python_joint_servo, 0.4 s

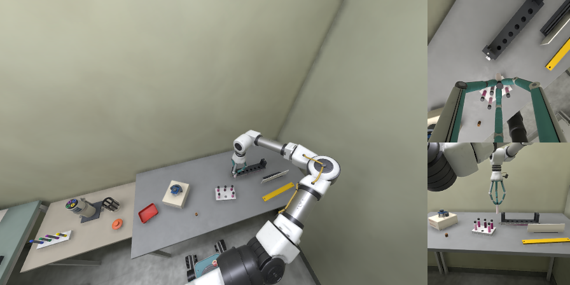R joints -37 121 29 99 -68 74 16, 480 -358 192, -1 1 -100, -99 -14 1, 11, tips 0 -10 199, 12 7 199, -11 6 199. Torso joints 387. Base. Camera 66 -38 1060, 62 -23 -75, -36 -93 0
arm.servo_j([-0.650, 2.105, 0.508, 1.736, -1.186, 1.294, 0.276])
arm.gripper.move(0.011)
arm.move_thumb(0.000, -0.010, 0.199)
arm.move_index(0.012, 0.007, 0.199)
arm.move_middle(-0.011, 0.006, 0.199)
torso.move(0.387)
base.move(0.000, 0.000, 0.000)

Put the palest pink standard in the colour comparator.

arm.servo_j([-0.821, 2.120, 0.522, 1.472, -1.161, 1.239, 0.052])
arm.gripper.move(0.000)
arm.move_thumb(0.000, 0.000, 0.195)
arm.move_index(-0.004, -0.002, 0.192)
arm.move_middle(0.004, -0.001, 0.193)
